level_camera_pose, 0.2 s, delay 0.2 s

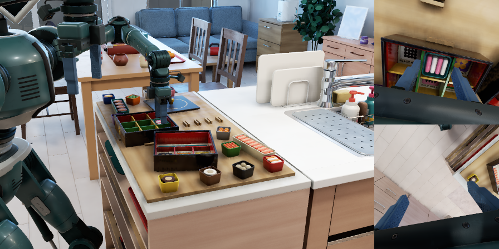R -209 231 836, 0 100 0, 18 0 98, 110. L -92 520 1395, 0 100 0, 34 0 -94, 58. Base. Camera 590, 0 37 93, 100 0 0
R448558459500600500518500598110 L477630599500600500534500406058 B500500500

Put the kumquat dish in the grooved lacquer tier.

L492621595501600500521500402058
